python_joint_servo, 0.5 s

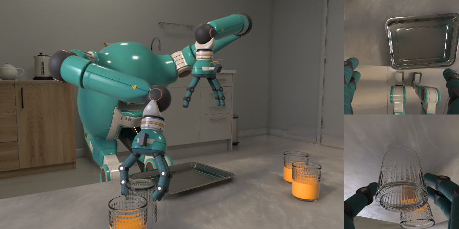R joints 120 53 -90 72 70 -77 14, 715 -237 77, 24 -32 -92, 79 62 0, 68, tips 0 -43 146, 12 42 147, -12 42 147. L joints 162 64 -110 113 116 -73 162, 497 102 263, 0 0 -100, 0 -100 0, 126, tips 0 75 145, 12 -74 147, -12 -74 147. Torso joints 156. Camera 1358 -525 336, -86 50 -11, 50 87 0
right.servo_j([2.101, 0.919, -1.576, 1.254, 1.216, -1.347, 0.251])
right.gripper.move(0.068)
right.move_thumb(0.000, -0.043, 0.146)
right.move_index(0.012, 0.042, 0.147)
right.move_middle(-0.012, 0.042, 0.147)
left.servo_j([2.831, 1.110, -1.922, 1.968, 2.016, -1.276, 2.829])
left.gripper.move(0.126)
left.move_thumb(0.000, 0.075, 0.145)
left.move_index(0.012, -0.074, 0.147)
left.move_middle(-0.012, -0.074, 0.147)
torso.move(0.156)

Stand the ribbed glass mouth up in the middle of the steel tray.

right.servo_j([2.099, 0.916, -1.577, 1.250, 1.216, -1.345, 0.250])
right.gripper.move(0.050)
right.move_thumb(0.000, -0.024, 0.143)
right.move_index(0.012, 0.023, 0.144)
right.move_middle(-0.012, 0.023, 0.144)
left.servo_j([2.711, 1.117, -1.819, 1.845, 1.991, -1.243, 2.767])
left.gripper.move(0.115)
left.move_thumb(0.000, 0.067, 0.145)
left.move_index(0.012, -0.066, 0.147)
left.move_middle(-0.012, -0.066, 0.147)
torso.move(0.157)
